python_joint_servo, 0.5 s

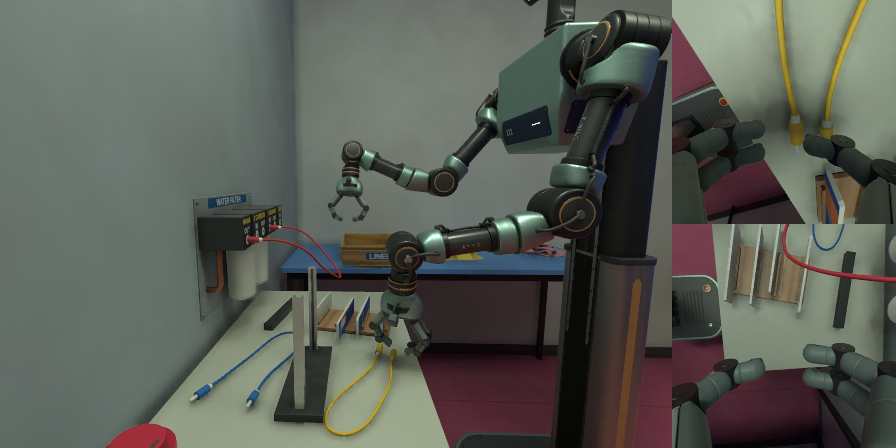R joints 34 -1 81 15 -109 6, 591 -173 278, 7 25 -97, 100 -1 7, 31, tips 0 -25 129, 12 24 131, -12 23 130. L joints 11 1 70 10 -81 155, 471 204 35, 1 -16 -99, 92 -40 7, 31, tips 0 25 130, 12 -24 131, -12 -24 131. Torso joints 856. Base. Camera 574 906 408, 5 -99 -13, -100 -5 -1
right.servo_j([0.585, -0.014, 1.406, 0.256, -1.908, 0.099])
right.gripper.move(0.031)
right.move_thumb(0.000, -0.025, 0.129)
right.move_index(0.012, 0.024, 0.131)
right.move_middle(-0.012, 0.023, 0.130)
left.servo_j([0.188, 0.010, 1.227, 0.176, -1.409, 2.698])
left.gripper.move(0.031)
left.move_thumb(0.000, 0.025, 0.130)
left.move_index(0.012, -0.024, 0.131)
left.move_middle(-0.012, -0.024, 0.131)
torso.move(0.856)
base.move(0.000, 0.000, 0.000)

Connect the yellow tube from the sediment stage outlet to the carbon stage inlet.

right.servo_j([0.585, -0.014, 1.405, 0.256, -1.908, 0.099])
right.gripper.move(0.032)
right.move_thumb(0.000, -0.025, 0.130)
right.move_index(0.012, 0.025, 0.131)
left.servo_j([0.143, -0.002, 1.271, 0.161, -1.320, 2.798])
left.gripper.move(0.032)
left.move_thumb(0.000, 0.026, 0.130)
left.move_middle(-0.012, -0.023, 0.131)
